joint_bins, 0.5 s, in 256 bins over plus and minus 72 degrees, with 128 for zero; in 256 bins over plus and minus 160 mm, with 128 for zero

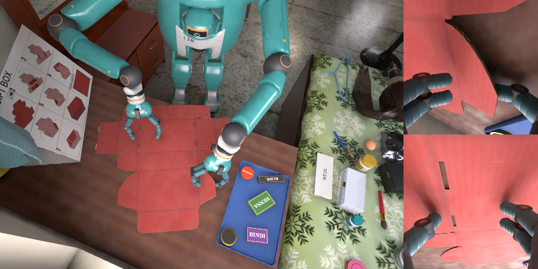R joints 66 63 -59 113 50 -66 -30, 526 -190 22, 42 12 -90, -17 98 6, 76, tips 0 -47 146, 12 45 147, -12 46 146. L joints 84 26 -55 49 65 -56 -51, 710 47 17, 39 -28 -88, 1 95 -30, 42, tips 0 31 130, 12 -29 130, -12 -29 130. Torso joints 433. Base. Camera 966 -8 796, -51 4 -86, -3 100 6

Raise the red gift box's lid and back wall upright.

128 128 128 128 128 128 128 154 128 128 128 128 129 128 128 128 128 130 127 130 128 126 127 140 73 128 131 128 128 134 128 128 134 128 128 128 128 128
